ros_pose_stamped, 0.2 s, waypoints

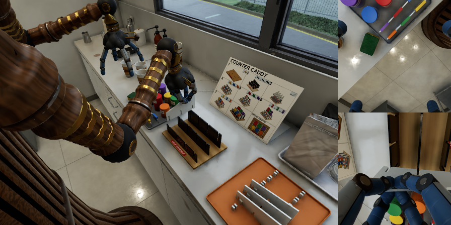R 611 141 1067, 26 -2 -97, -65 73 -19, 5, tips 0 -11 178, 11 -1 177, -1 13 178, -12 2 178. L 443 465 1182, 0 0 -100, 0 -100 0, 195, tips 0 110 179, 110 0 179, 0 -110 179, -110 0 179. Base. Camera 174 -486 1641, 36 67 -65, 84 -54 -9
right_pose: {position: {x: 0.6112, y: 0.1410, z: 1.0672}, orientation: {x: -0.361, y: 0.923, z: -0.058, w: 0.117}}
right_gripper: {position: 0.0047}
right_thumb: {thumb_x: 0.0000, thumb_y: -0.0113, thumb_z: 0.1778}
right_index: {index_x: 0.0115, index_y: -0.0008, index_z: 0.1773}
right_middle: {middle_x: -0.0011, middle_y: 0.0129, middle_z: 0.1776}
right_ring: {ring_x: -0.0124, ring_y: 0.0022, ring_z: 0.1780}
left_pose: {position: {x: 0.4427, y: 0.4652, z: 1.1818}, orientation: {x: 1.000, y: 0.000, z: -0.001, w: 0.001}}
left_gripper: {position: 0.1954}
left_thumb: {thumb_x: 0.0000, thumb_y: 0.1097, thumb_z: 0.1788}
left_index: {index_x: 0.1098, index_y: 0.0000, index_z: 0.1788}
left_middle: {middle_x: 0.0000, middle_y: -0.1097, middle_z: 0.1789}
left_ring: {ring_x: -0.1098, ring_y: 0.0000, ring_z: 0.1788}
base: {forward: 0.0000, left: 0.0000, turn_left: 0.000}

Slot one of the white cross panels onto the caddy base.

right_pose: {position: {x: 0.6144, y: 0.1545, z: 1.0664}, orientation: {x: -0.379, y: 0.916, z: -0.052, w: 0.122}}
right_gripper: {position: 0.0000}
right_thumb: {thumb_x: 0.0000, thumb_y: 0.0052, thumb_z: 0.1676}
right_index: {index_x: -0.0086, index_y: 0.0041, index_z: 0.1642}
right_middle: {middle_x: 0.0027, middle_y: -0.0121, middle_z: 0.1606}
right_ring: {ring_x: 0.0126, ring_y: -0.0037, ring_z: 0.1610}
left_pose: {position: {x: 0.4426, y: 0.4650, z: 1.1819}, orientation: {x: 1.000, y: 0.000, z: 0.000, w: 0.001}}
base: {forward: 0.0001, left: 0.0001, turn_left: 0.000}
